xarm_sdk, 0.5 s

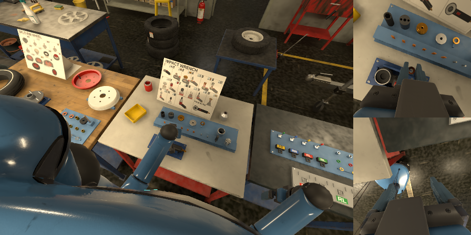R 291 -366 961, 0 0 -100, 0 -100 0, 94. L 466 183 943, 47 8 -88, 18 -98 0, 21. Base. Camera 90 35 1708, 52 18 -83, 34 -94 1
right.set_servo_cartesian([291.4, -365.6, 960.8, 180.0, 0.0, 0.0])
right.set_gripper_position(850)
left.set_servo_cartesian([466.1, 182.7, 942.7, 179.7, -28.6, 10.7])
left.set_gripper_position(186)
base.move(0.0, 0.0, 0.0)

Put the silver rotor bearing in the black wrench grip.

left.set_servo_cartesian([408.9, 256.7, 921.6, 180.2, -28.6, 10.7])
left.set_gripper_position(4)
base.move(0.0, -0.1, 0.0)
